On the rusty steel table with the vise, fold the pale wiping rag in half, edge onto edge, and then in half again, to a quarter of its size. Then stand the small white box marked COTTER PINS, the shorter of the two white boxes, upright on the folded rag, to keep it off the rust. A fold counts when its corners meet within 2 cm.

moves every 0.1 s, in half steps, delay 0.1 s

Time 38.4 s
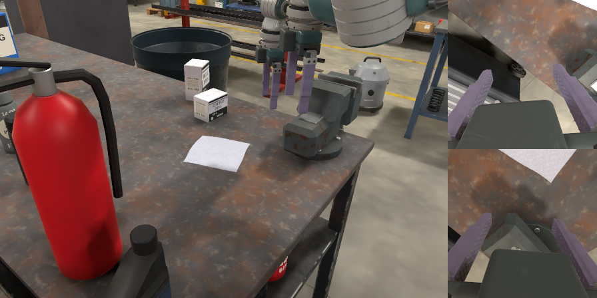C532 R530597468500600500487500599080e577540499 L537574415500600500487500599080e543518360

hold
L494496476
L483490440
L473486411
L471486404
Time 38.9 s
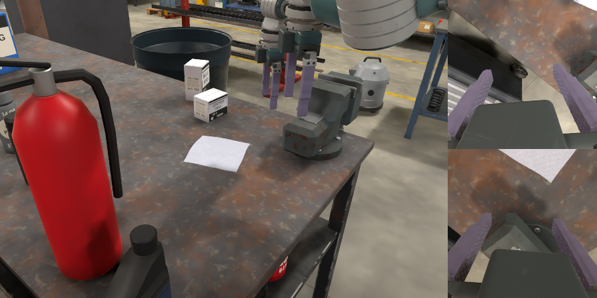C532 R530597468500600500487500599080e577540499 L535573408500600500487500599080e543517356

L473486403
L471484402
L471484399
L471484402
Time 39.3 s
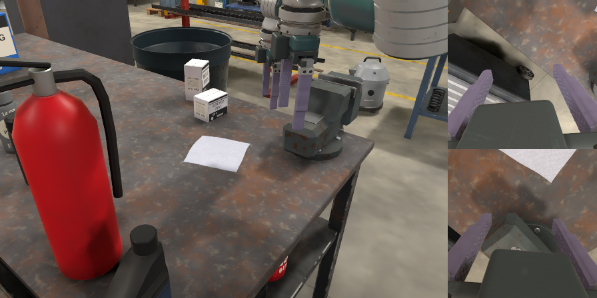C532 R530597468500600500487500599080e577540499 L529570389500600501487499599080e547515339

L473486403
L471484404
L477488425
L487494460
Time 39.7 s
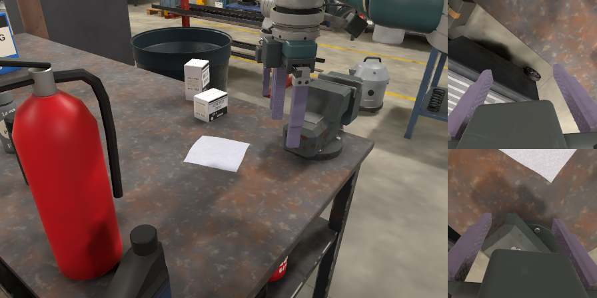C532 R530597468500600500487500599080e577540499 L524567371500600501487499599080e553511325

hold
hold
hold
R497500497
R494500492497500500500
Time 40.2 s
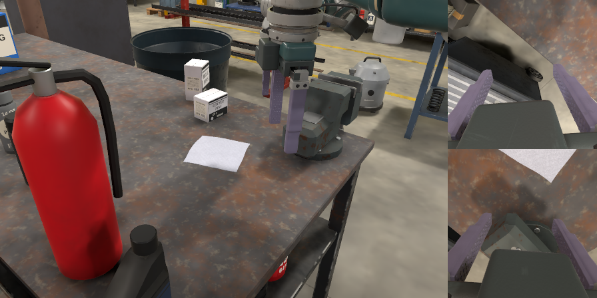C532 R530597468500600500487500599080e577540499 L523567368500600500487500599080e555510323

R489498482e482496500
R482498474496498499500e470492501
R475496471494498498500e459486502
R470494467493498499500e456484499
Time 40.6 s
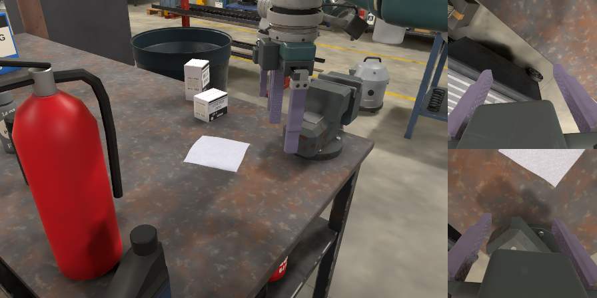C532 R528596464500600498486502599080e573539498 L523567368500600500487500599080e555510323

R469492468493500499500e452480501
R468490470494502498500e448476500
R465488476495506496500e443470502
R462486483498508496500e443462502
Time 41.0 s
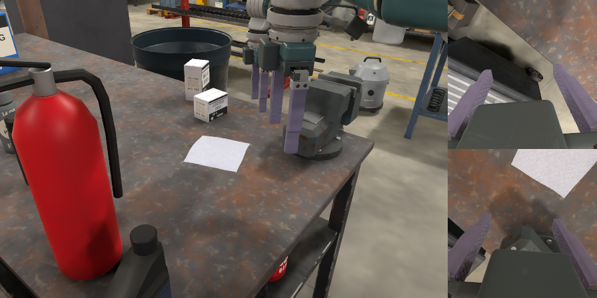C532 R521595458502600494487506599080e561534498 L523567368500600500487500599080e555510323

R460484495500512497500e446458501
R459482505503516497500e451452502
R459480515504520498500e454448505
R456478523506522500500e461448506
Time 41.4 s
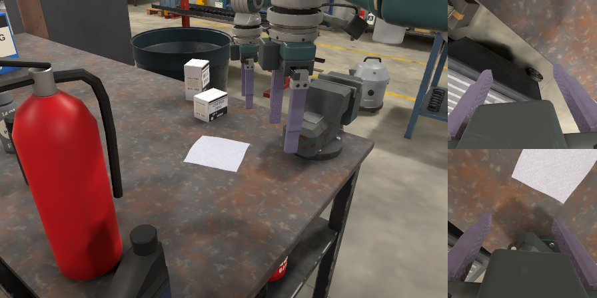C532 R514592457504600495496506600080e554528498 L523566368500600500487500599080e555510323

R457476529504526501500e468448507
R457474535504528501500e474450506
R460474537506528502500e478452507
R464476535506526502500e485462505
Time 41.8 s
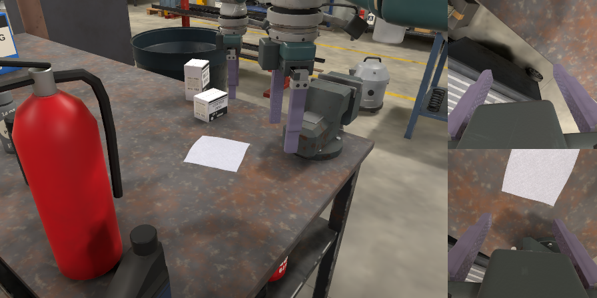C532 R506587463503600497513502599080e547518500 L523567368500600500487500599080e555510323

R470476532503522503500e488464505
R475480529503520503500e493470505
R480484523503516503500e496476505
R488490514502510501500e497486503
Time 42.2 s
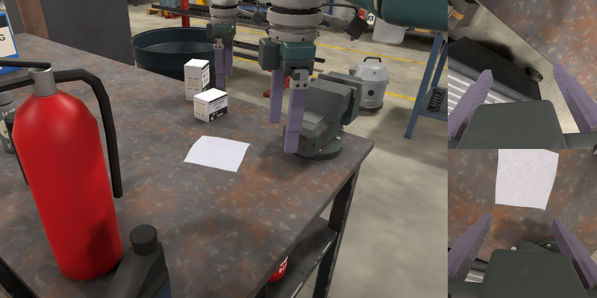C532 R500583470501600500528500596080e544511501 L523566368500600500487500599080e555510323

hold
hold
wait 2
R500502500
R500508500e500508500 L500508500e500500497
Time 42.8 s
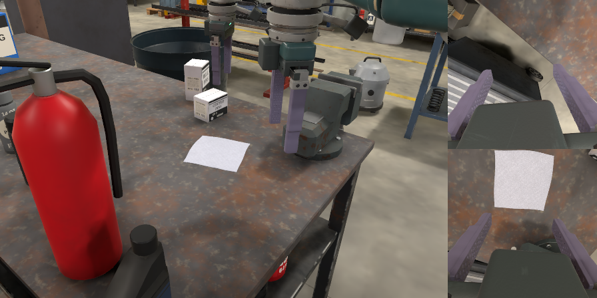C532 R499582471500600500531500595080e544509501 L523566368500600500487500599080e555510323

R500520500e500520500 L500520500e500512497
R501534498e502534501 L501534498e501530498
R500546500e500544500 L500544500e500544500
R498556499e500550500 L500556500e502552501
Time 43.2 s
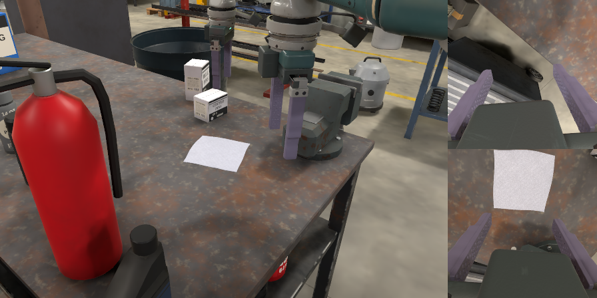C532 R499586471500600500530500595080e544512501 L523570368500600500487500599080e555513323

R498560499e501554498 L500560500e502554501
R500552500e500550500 L500554500e502550501
R500548500e502546501 L500548500e500548500
R499544502e502546501 L500546500e500548500
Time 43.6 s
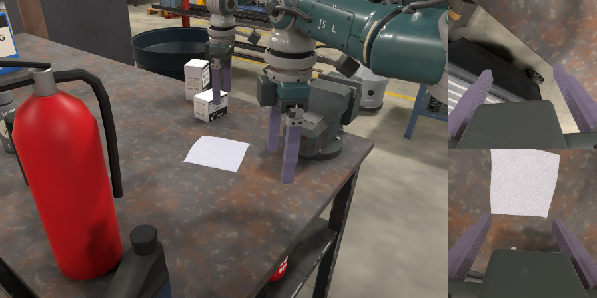C532 R499596470500600500530500595080e544522500 L523581368500600500487500599080e555523323

R500548500e502548501 L500546500e500548500
R500548500e502548501 L500548500e500548500
R500548500e502548501 L500548500e500548500
R500546500e502546501 L500546500e500546500
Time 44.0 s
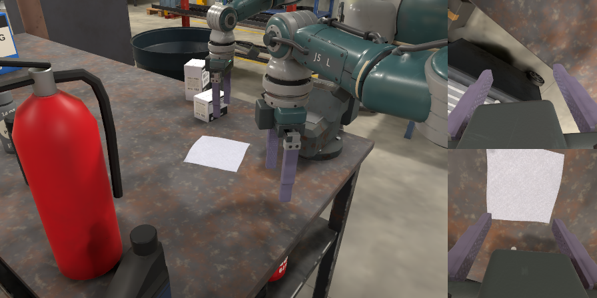C532 R499606471500600500530500595080e544532500 L523590368500600500487500599080e555532323

R500544500e502546501 L500544500e500546500
R500546500e502546501 L500546500e500546500
R500546500e502546501 L500546500e500546500
R500546500e502544501 L500546500e500546500
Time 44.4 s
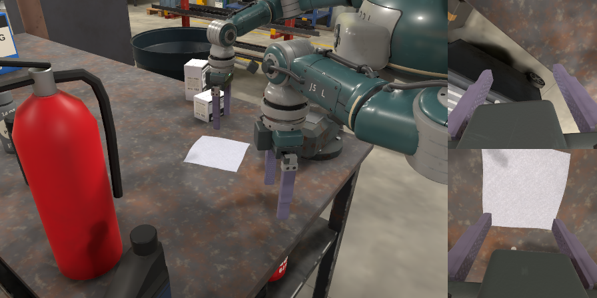C532 R499614471500600500530500595080e544541500 L523599368500600500487500599080e555541323

R499544502e502544501 L500544500e500546500
R499540502e502542501 L500540500e500542500
R500532500e502538504 L500532500e498536499
R500518500e502524504 L500518500e498524499
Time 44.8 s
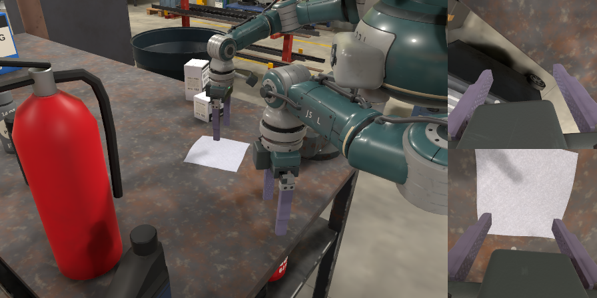C532 R499623471500600500530500595080e544549500 L523608368500600500487500599080e555550323

hold
hold
hold
hold
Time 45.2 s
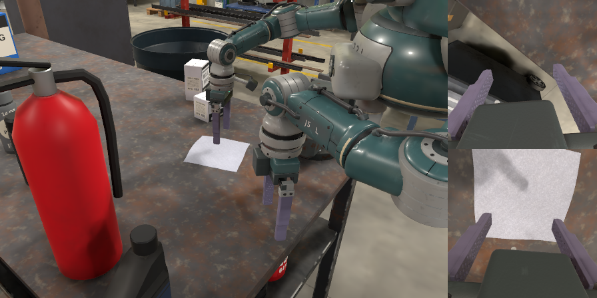C532 R499625471500600500530500595080e544552501 L523610368500600500487500599080e555553323

hold
R497512500500500500472
R493522502
R490530502
R490530505
